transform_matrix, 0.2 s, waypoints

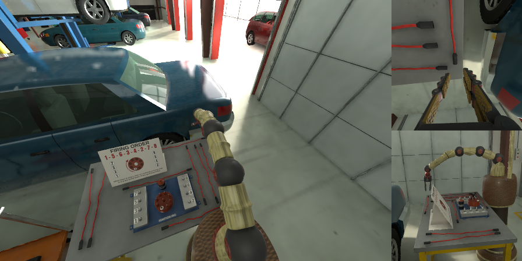R 860 -202 99, 9 -29 -95, 100 -1 9, 36. Base. Camera 60 163 1013, 66 -22 -72, -32 -95 0
matrix: 0.032 0.996 0.087 0.860 0.957 -0.005 -0.291 -0.202 -0.289 0.093 -0.953 0.099; gripper: 0.036
base: 0.000 0.000 0.000

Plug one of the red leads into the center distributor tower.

matrix: 0.038 0.996 0.082 0.862 0.954 -0.012 -0.299 -0.186 -0.296 0.090 -0.951 0.062
